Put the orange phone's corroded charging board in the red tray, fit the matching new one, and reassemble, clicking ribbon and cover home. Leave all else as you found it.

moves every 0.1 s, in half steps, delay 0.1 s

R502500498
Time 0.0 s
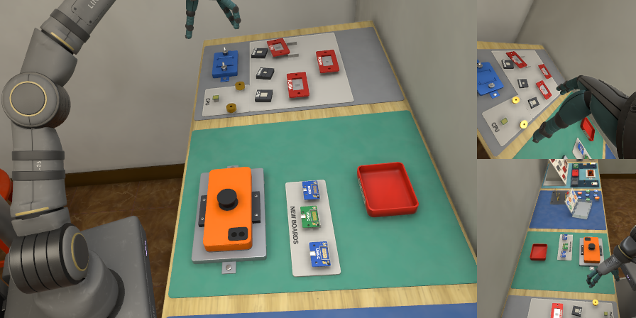C544 R470601446500600500597500526081t513490603i518589604m503590605e401593386

B499500495
B497498481
B494497462
B491495445
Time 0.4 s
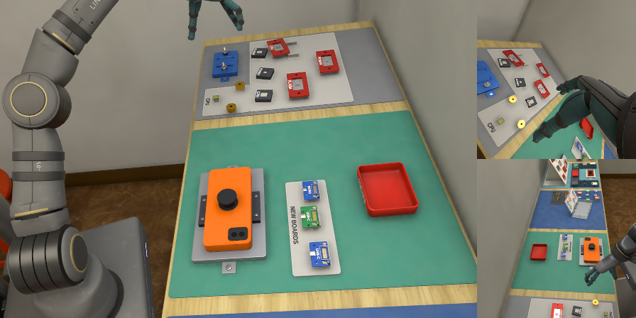C544 R473602443500600500597500523081t513490603i518589604m503590605e401593385

B488495435
R500498498 B488495432
B489495436
B491496447
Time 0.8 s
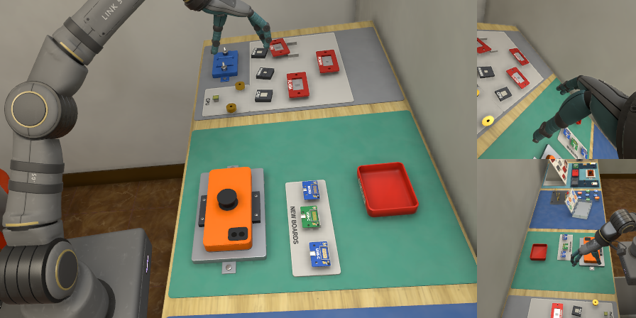C544 R486601423500600500600500506081t513490603i518589604m503590605e405593379

B493497463
B497499482
hold
hold
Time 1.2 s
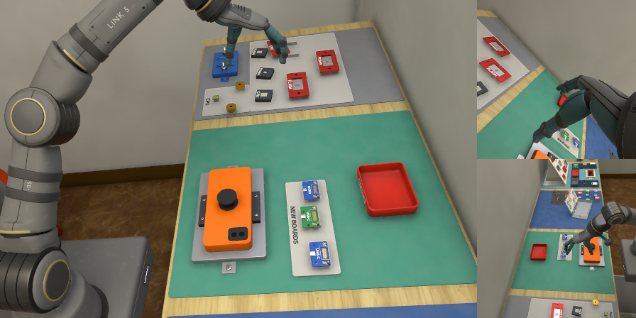C544 R492601412500600500600500497081t513490603i518589604m503590605e407593374

hold
hold
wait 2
R497494497
R490488495499498498500
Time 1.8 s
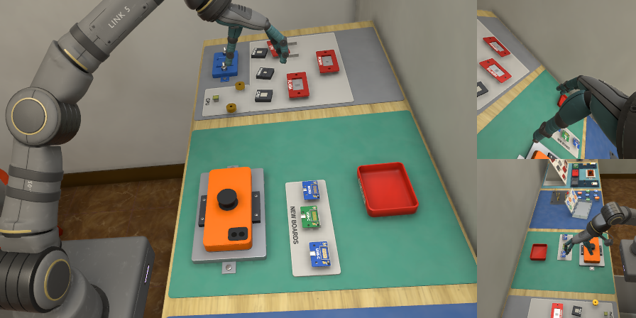C544 R492601412500600500600500497081t513490603i518589604m503590605e407593374

R481476493501498496500
R469466488500496494500
R462458482500496492500
R453450474500494492500e446478484
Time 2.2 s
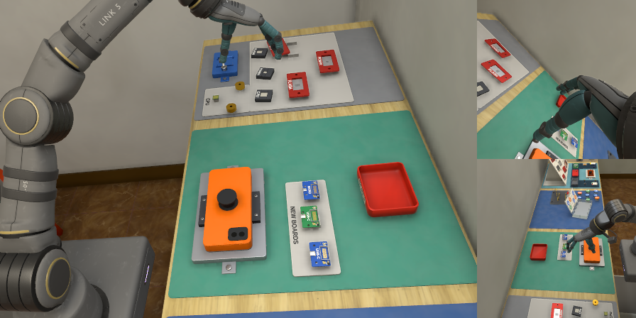C544 R489598411502600500600498498081t513490603i518589604m503590605e405592374

R446444465502494493500e440476478
R441442455504492493500e433472469
R440444442505492496500e430468458
R441452432506490498500
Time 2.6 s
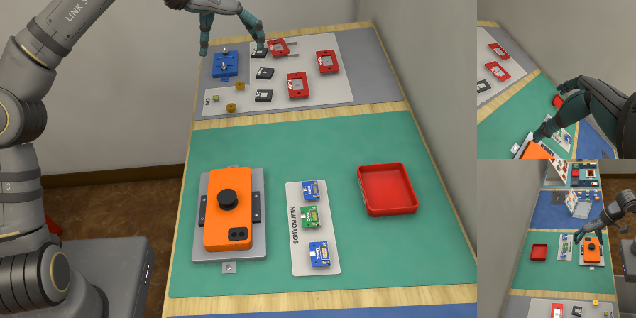C544 R481590407507600501600493501081t513490603i518589604m503590605e396588371

R446464422507492502500
R453480416507492504500e439468432
R461492414506496507500e446472428
R467502416504500505500e452476426
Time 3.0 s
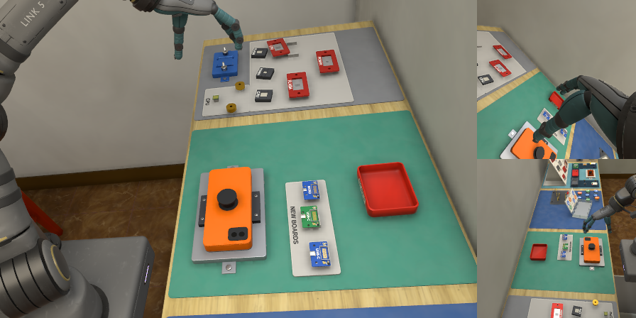C544 R473584396507600505600493506081t513490603i518589604m503590605e386583363

R473508420501504504500e455480430
R476512424501508502500e457484431
R479514427500512500500e461488430
R486518429499512498500e467490428
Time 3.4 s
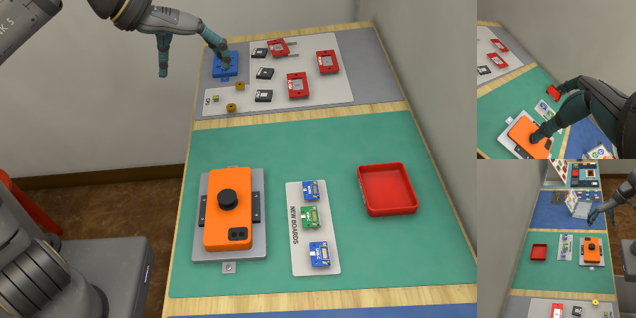C544 R468585384505600507600494504081t513490603i518589604m503590605e378580352

R491524432499512498500e475492428
R498532436498510501500e483494428
R502540443499508502500e491494432
R506546450497506505500e500494434
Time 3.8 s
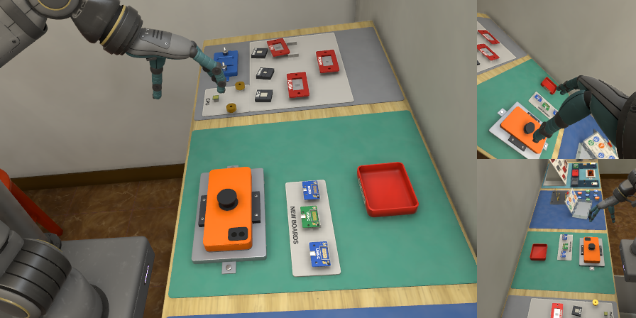C544 R467589374507600506600494497081t513490603i518589604m503590605e374579342

R509550458495504506500e505494438
R510554464495502506500e511496445
R513554471493500506500e513498451
R512552478493500506500e515498458
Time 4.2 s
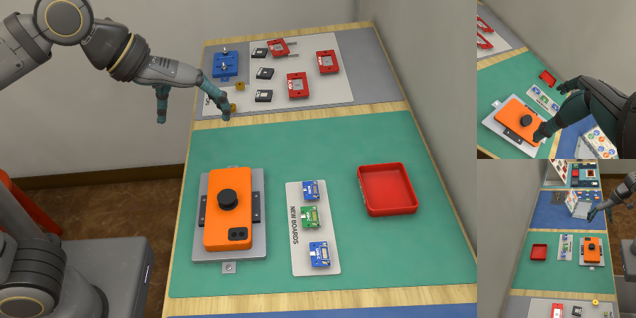C544 R468596368504600504600496495081t513490603i518589604m503590605e374578332

R510548483493498506500e517498464
R509542487e515498471
R507536490495498504500e514498475
R507528494497498503500e512498482
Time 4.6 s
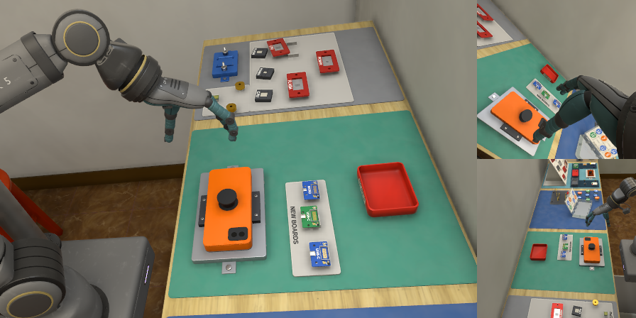C544 R469603365501600501600499496081t513490603i518589604m503590605e376578326

R505520496
hold
hold
R501500498
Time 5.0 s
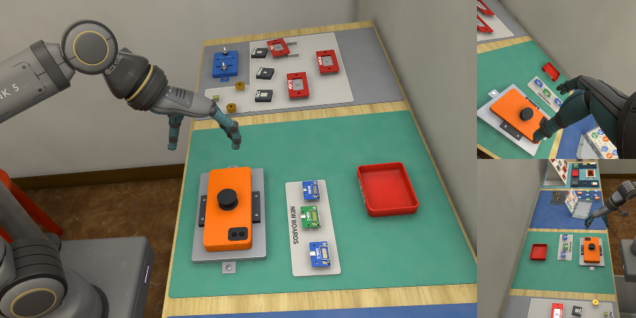C544 R469607365500600500600500497081t513490603i518589604m503590605e377577324

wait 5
R503500497
hold
hold
hold
hold
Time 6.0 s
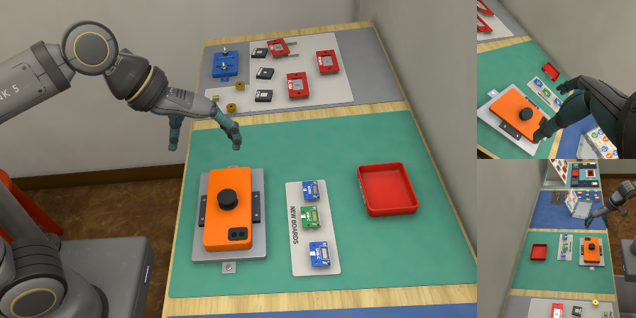C544 R470607364500600500600500497081t513490603i518589604m503590605e377577324

R504516499t500505501i500495501m500495500
R506536500t500510501i500490501m500489500
R510564499t500511501i500488501m500488500
R512584499t500512500i500489500m500488500
R514596498t500511500i500489500m500489500
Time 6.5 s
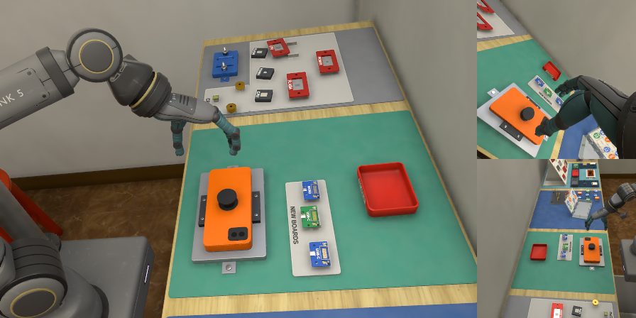C544 R470610365500600500600500497069t513498605i518579606m503580605e377577324

R514596498t500507500i500496500m500498500
R514584498t500501500m500499500
R510568499t500501500i500499500m500499500
R508544498500498500500t501513499i500491499m500494499
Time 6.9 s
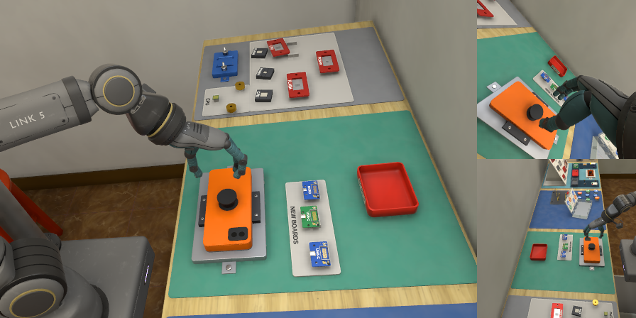C544 R472624364500600500600500497052t513508605i518571606m503573605e377577325

Rt500501500i500499500m500498500
Rt500506500i500496500m500497500
R502502499t499496500i500503500m500500501
Ri500501500m500499500
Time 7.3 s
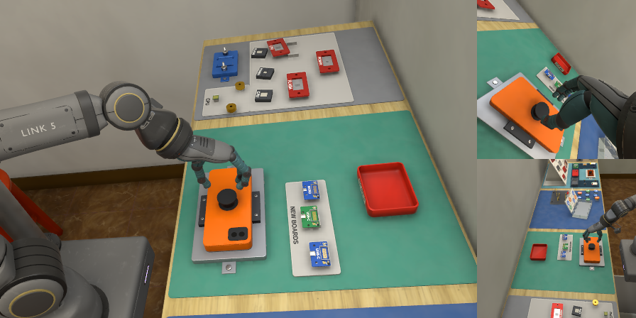C544 R473630364500600500600500498043t513513605i518567606m503569605e378577325

hold
R502500499
R504510499t500499500
R506524498
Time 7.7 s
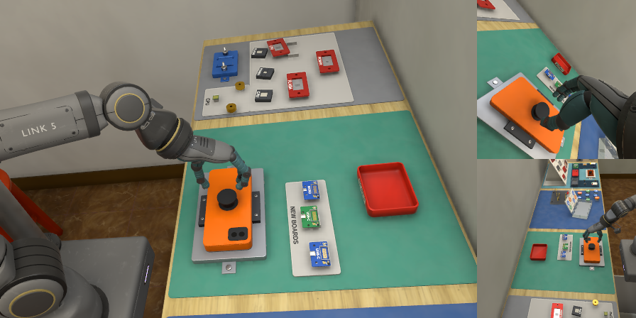C544 R473630365500600500600500498045t512510604i518568605m504568605e378577325

R505538496
R503548497
R501550498
R502548499
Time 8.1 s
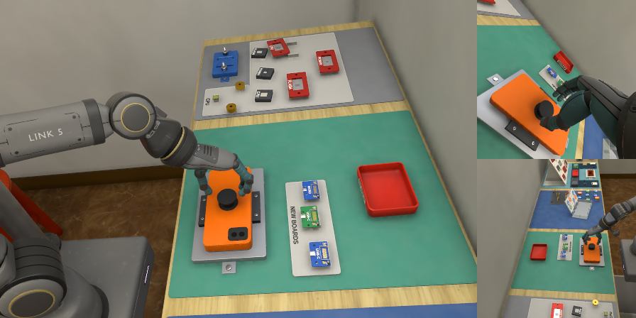C544 R473635364500600500600500498046t512510604i518568605m504568605e378577326

R502540499
R502530499
R499520498
hold
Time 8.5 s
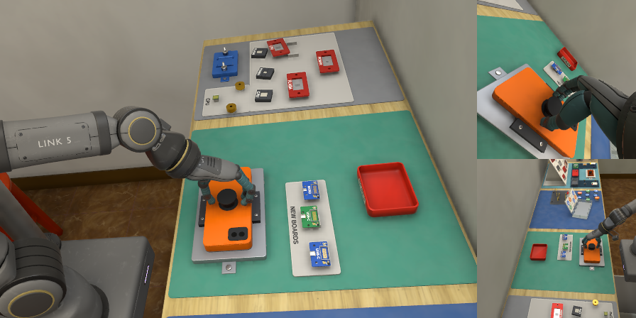C544 R474641364500600500600500498046t512510604i518568605m504568605e379577327

hold
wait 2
R500502500t500505500i500495500m500495500
R500496500
Rm500495500
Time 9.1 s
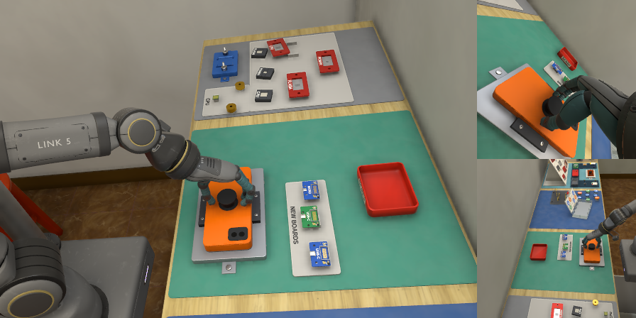C544 R473641364500600500600500498044t512511604i518568605m504566605e379577327

R500496500t500505500i500495500m500495500
Rt500504500i500495500m500495500
Rt500504500i500494500m500495500
Rt500504500i500494500m500495500
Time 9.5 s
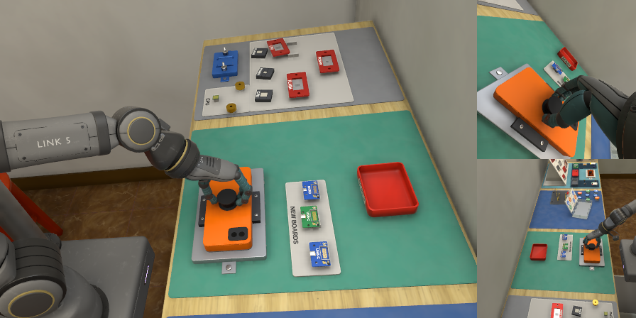C544 R473641365500600500600500498032t513517604i518562606m504560605e379577327

Rt500504500i500494500m500495500
Rt500504500i500494500m500501500
R501498498t500502500i500499500m500502500
R501496498t500504499i500496499m500498500
R501494498t501509498i500493498m500495499
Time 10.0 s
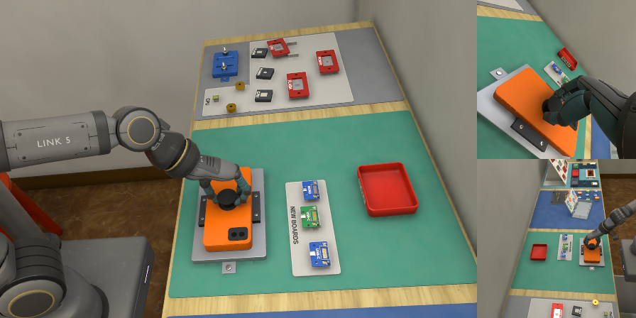C544 R473641365500600500600500498025t513520605i518557606m504558605e379577327

R502492499t500507498i500494498m500496499
R500490500m500498499
R499488498i499495499
R499490498t501508499i499494499
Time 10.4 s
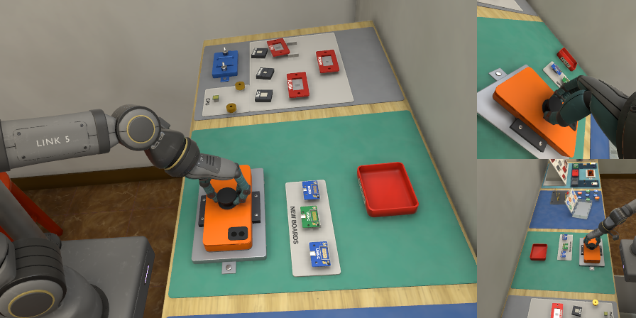C544 R473640365500600500600500498022t513521604i518556605m503556605e379577326

R501490498m500498500
R502490499m500497499
R502492499t501508498
hold
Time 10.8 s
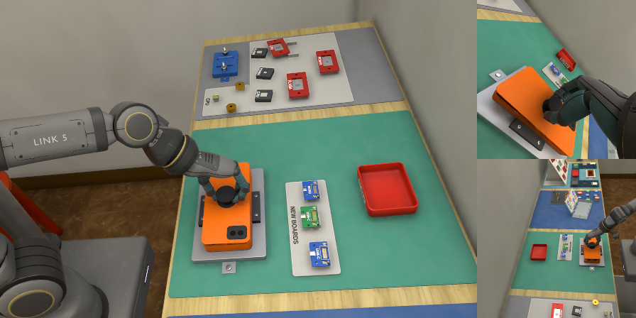C544 R473638364500600500600500498022t513522604i518556605m503556605e379577326

hold
hold
hold
R504482501
R509468508498500501500
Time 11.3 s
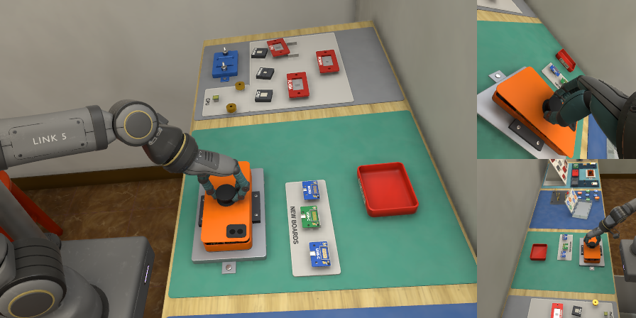C544 R473638365500600500600500498021t513522604i518556605m503556605e379577326

R525464530498500499500i500493498
R545470556495500497500t500509498
R569482582495500497500i500492498
R586490602494500495500
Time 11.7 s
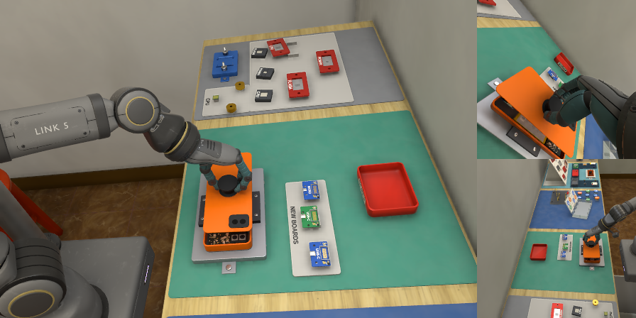C544 R476633368501600499600499498021t513522604i518555605m503556605e382576328

R595498614494500495500
R599500621t501510498m500496499
R602502623497498497500t501512497i499491497
R599506621
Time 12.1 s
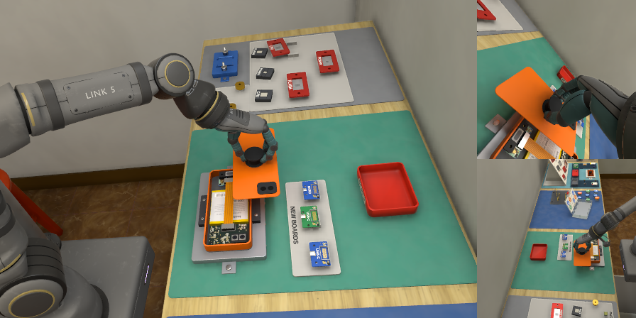C544 R489632383502600495600498498021t512522604i518555605m503556605e399576337

R589524608
R576548591
R553568560
R530578533
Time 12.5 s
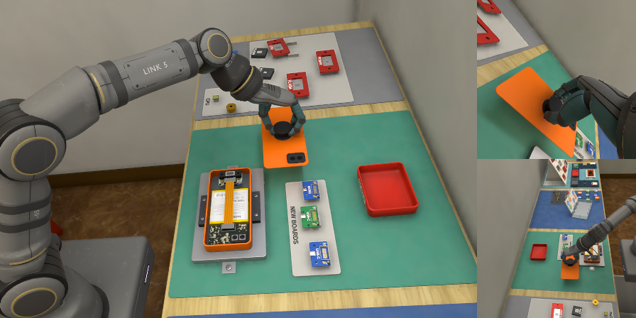C544 R502634400503600494600497498021t512522604i518555605m503555605e417582348

R512570513
R503556503
R500536500
hold
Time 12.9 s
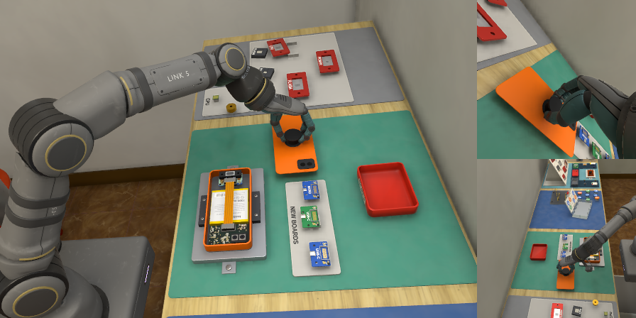C544 R506645405503600494600497498021t512522604i518555605m503555605e422586352

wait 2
R501500498
hold
Rt501509498i499493498m501497499
Rt500503500i500498500m500499500
Rt500499500i500501500m500501500
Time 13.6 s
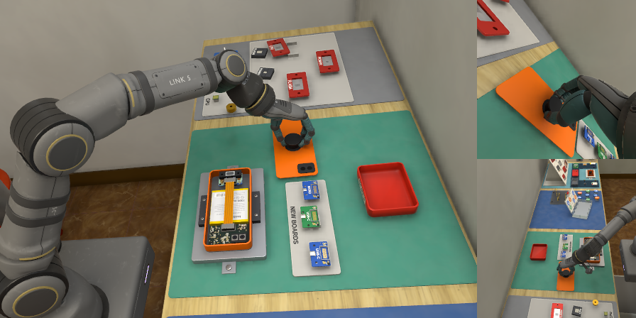C544 R506648405503600495600496499021t512522604i518555605m503555605e422586352

Rt500499500i500501500m500502500
Rt500498500i500502500m500502500
Rt500498500i500502500m500503500
Rt500494500i500507500m500507500
Rt500488500i500511500m500511500
